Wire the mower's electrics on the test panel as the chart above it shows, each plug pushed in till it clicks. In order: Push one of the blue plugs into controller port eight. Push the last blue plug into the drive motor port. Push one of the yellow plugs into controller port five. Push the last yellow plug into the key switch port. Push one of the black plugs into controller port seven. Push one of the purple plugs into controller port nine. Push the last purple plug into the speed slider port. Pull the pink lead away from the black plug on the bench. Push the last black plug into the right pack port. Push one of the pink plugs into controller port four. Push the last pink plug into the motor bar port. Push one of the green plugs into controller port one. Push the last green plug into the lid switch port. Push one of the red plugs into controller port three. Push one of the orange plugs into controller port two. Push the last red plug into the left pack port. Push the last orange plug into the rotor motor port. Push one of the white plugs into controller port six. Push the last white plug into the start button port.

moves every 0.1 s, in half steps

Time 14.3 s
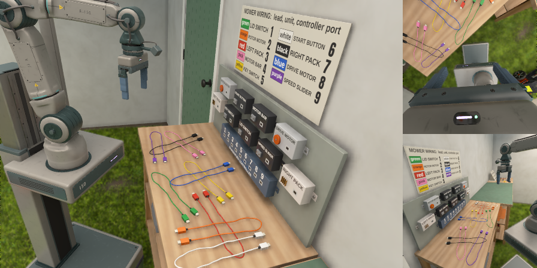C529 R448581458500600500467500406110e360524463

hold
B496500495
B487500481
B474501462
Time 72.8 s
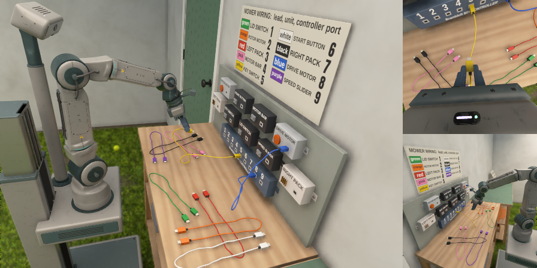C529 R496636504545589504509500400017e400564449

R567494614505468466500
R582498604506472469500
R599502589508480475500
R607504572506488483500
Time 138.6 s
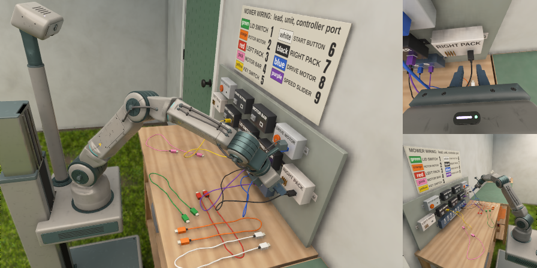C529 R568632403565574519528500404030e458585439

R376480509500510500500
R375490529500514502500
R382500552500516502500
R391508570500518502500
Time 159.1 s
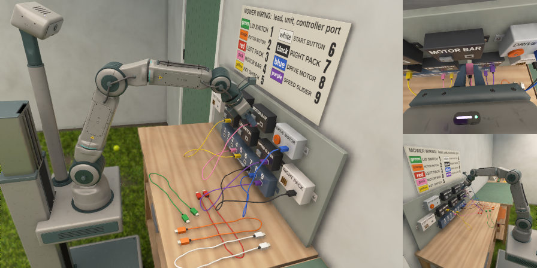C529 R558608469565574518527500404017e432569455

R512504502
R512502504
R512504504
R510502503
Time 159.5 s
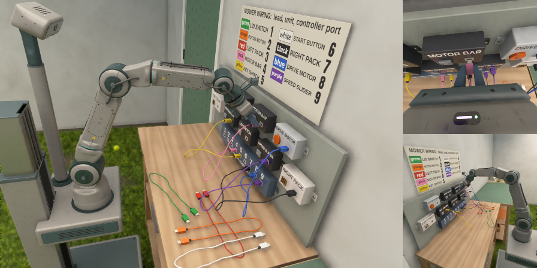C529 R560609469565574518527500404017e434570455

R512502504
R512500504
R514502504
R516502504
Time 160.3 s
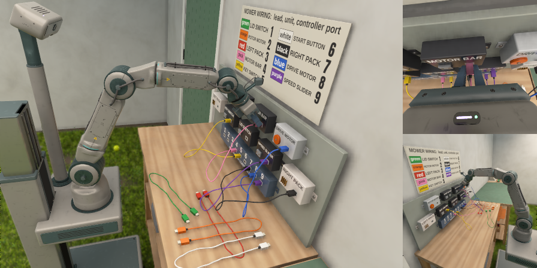C529 R563609470563575518528500404017e438572456

hold
R516502504
R512502504
R506502501
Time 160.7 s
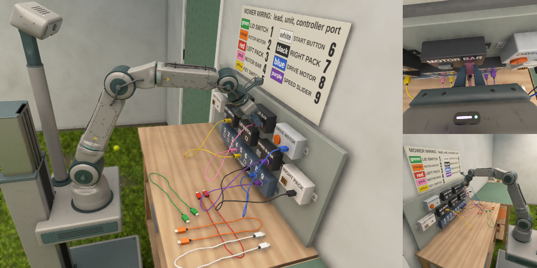C529 R563609470563575518528500404017e438572456

R504502501
hold
hold
hold
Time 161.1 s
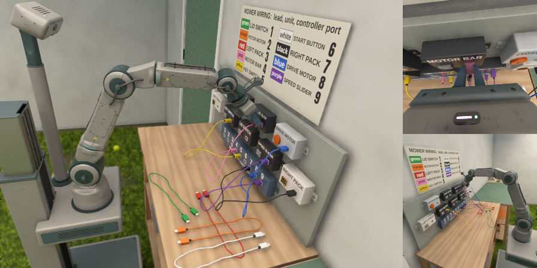C529 R563609470564574518528500404017e437572455

hold
R502500500500500500500
hold
hold
hold
R500500500
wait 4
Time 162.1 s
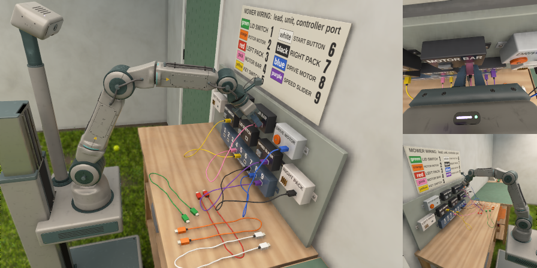C529 R563609470564574518528500404017e437571455

R500500500500500500513
hold
hold
hold
R490494497
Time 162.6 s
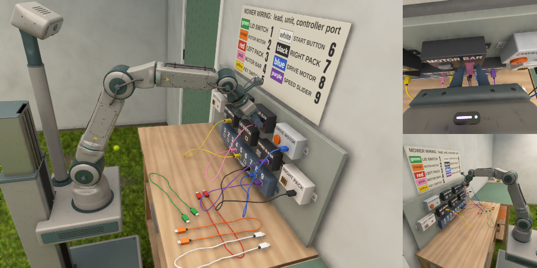C529 R563609470564574518528500404030e437571455

R471484492
R442478480500510500500
R414484468500528500500
R395500457500544500500
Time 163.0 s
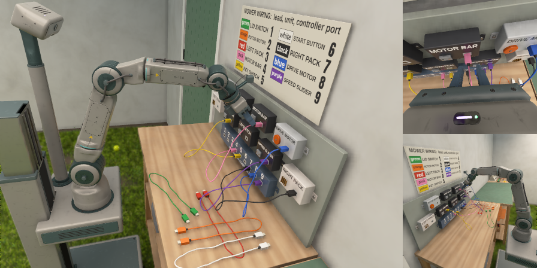C529 R552606466566574513519500402030e426567455

R386520450500556500500
R388538446500562500500
R394552447500564502500
R401564446500564502500
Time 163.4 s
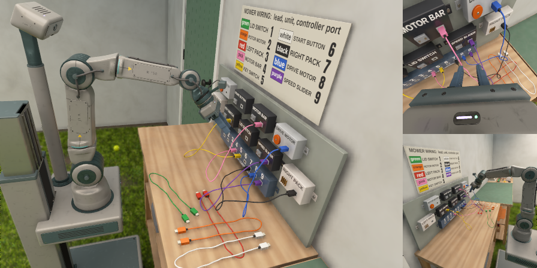C529 R530612456566574486478500402030e404564452

R407574444500564502500
R411582443500560502500
R417588446500556502500
R424594449500548502500
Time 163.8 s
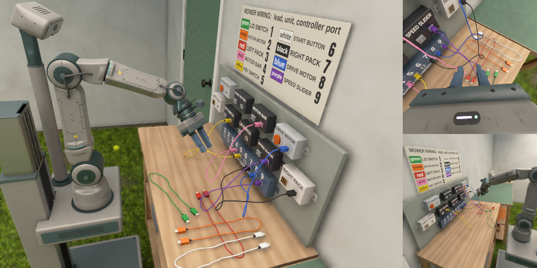C529 R514626446556574463444500417030e396564451

R434600452500540502500
R445604458500528502500
R457606464500514500500
R467594473
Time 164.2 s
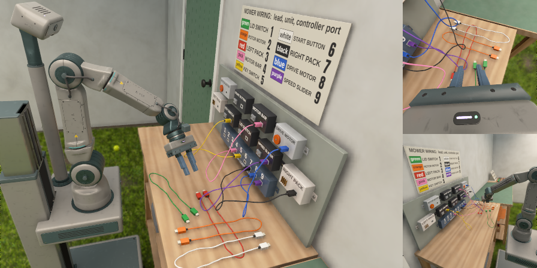C529 R501647437545574450426500433030e398564452

R480576485
R493548495
R498522500
hold
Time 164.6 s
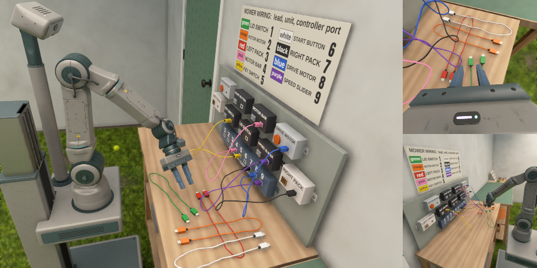C529 R498661434545574450425500434030e402564452

hold
hold
hold
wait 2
R512512486500502502500
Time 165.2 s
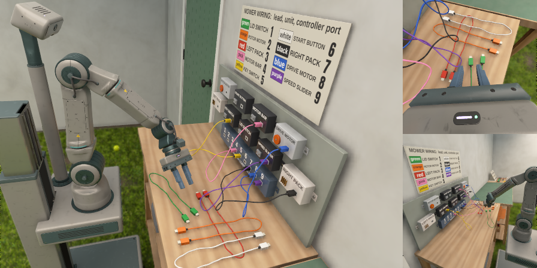C529 R498661434545574450425500434030e402564452

R525526469
R534546458500504500500
R532558458500504500500
R525570469500504500500
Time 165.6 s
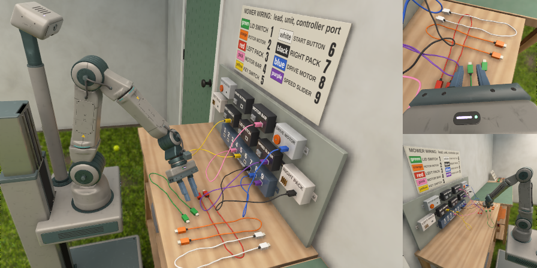C529 R504671425542575449423499436030e414565453

R517574480500504500500
R505562493
R500544498
R498522500
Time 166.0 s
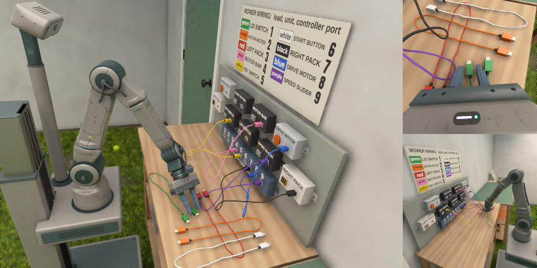C529 R506682424542575448422500437030e427568454

R500508500
hold
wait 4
R500500500500500500470
hold
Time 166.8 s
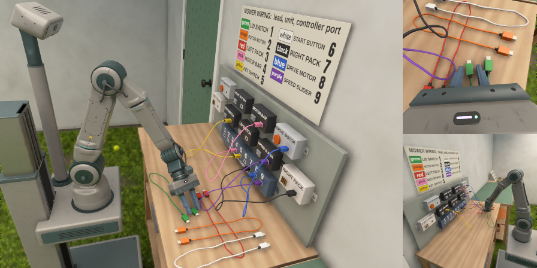C529 R506682424542575448423500437030e428568454

hold
hold
R500486498
R503464496
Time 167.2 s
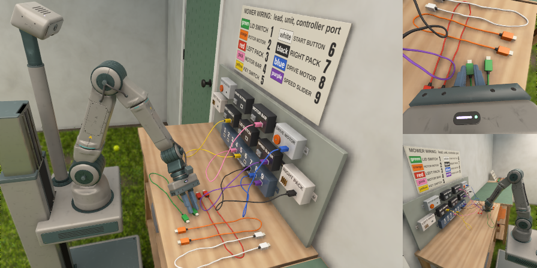C529 R506682424542575448423500437017e428568454

R498434500
R488406510
R477396537500494500500
R468404568500482500500
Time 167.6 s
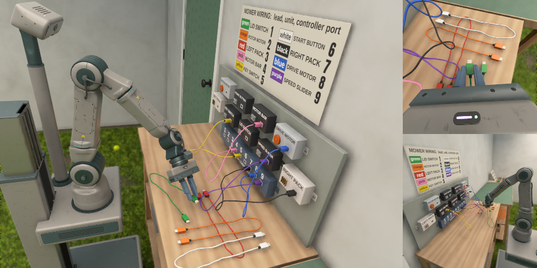C529 R504667425542575448423500436017e411564453

R464424596500470500500
R464444614500464500500
R468460625500462500500
R475472632500460502500
